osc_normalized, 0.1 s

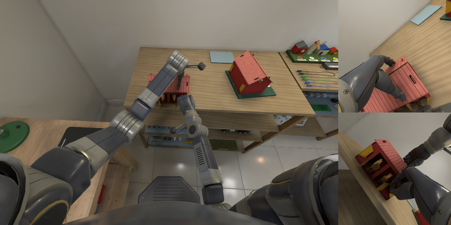R 548 -70 907, 70 -3 -72, 67 37 64, 0, tips 15 42 124, 21 53 124, 5 35 72, -10 40 66, -21 39 60. L 648 -53 976, 4 -1 -100, -100 5 -4, 96, tips 14 12 123, 23 -100 126, 6 -100 126, -10 -41 62, -22 -39 57. Base. Head 0 58. Camera 99 0 1510, 53 0 -85, 0 -100 0

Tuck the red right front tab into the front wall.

[0.001, -0.014, 0.001, 0.055, -0.001, -0.046, 1.00, 0.000, 0.000, 0.000, 0.000, 0.000, 0.000, 0.000, 0.000, 0.000, 0.000, 0.000, 0.000, 0.000, 0.000, 0.000, 0.000, 0.000, 0.000, 0.000, 0.000, 0.000, -0.71, 0.000, 0.000, 0.000, 0.000, 0.000, 0.000, 0.000, 0.000, 0.000, 0.000, 0.000, 0.000, 0.000, 0.000, 0.000, 0.000, 0.000, 0.000, 0.000, 0.000]
